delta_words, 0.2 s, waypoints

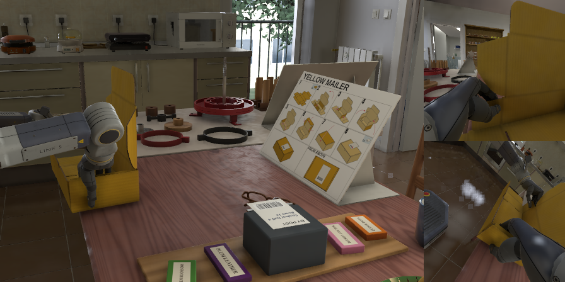R -273 443 944, 2 100 -3, -45 4 89, 7, tips 15 46 122, 21 68 125, 4 68 125, -12 68 121, -29 67 110. L -290 407 1236, 66 59 -47, -75 47 -46, 0, tips 15 -41 124, 20 -55 126, 5 -51 124, -12 -49 122, -27 -50 109. Base. Camera 1219, 0 30 96, 100 -1 0

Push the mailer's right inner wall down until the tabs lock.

R right 1 up 26 away 1 tipaway 0 close 3t500501499i500501500m500501500r500502500l500502500 L down 2 near 1 tipleft 1 open 1t494476488i499524488m500507496r500500500l500499500 B500499500
